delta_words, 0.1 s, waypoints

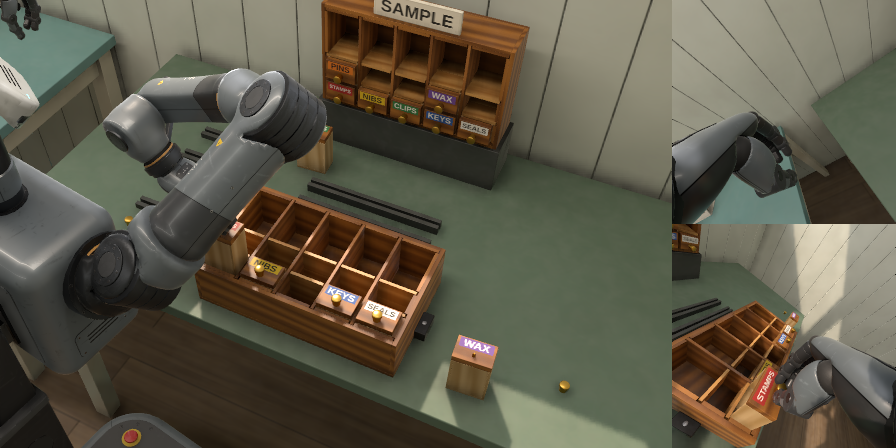R -207 953 894, 5 100 2, 90 -4 -43, 7, tips 16 35 123, 24 57 125, 6 58 124, -14 42 57. L -661 899 1405, 0 100 0, -34 0 -94, 20, tips 17 -29 124, 25 -65 125, 6 -65 124, -13 -40 66. Base. Camera 1164, 0 73 68, 100 0 0

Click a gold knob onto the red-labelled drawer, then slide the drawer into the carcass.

R right 1 down 25 near 1 tipaway 0 close 6t504530487i499484493m500486493r500499501 L up 1 close 1t500501500i500500500m500500500r500500500 B500500500
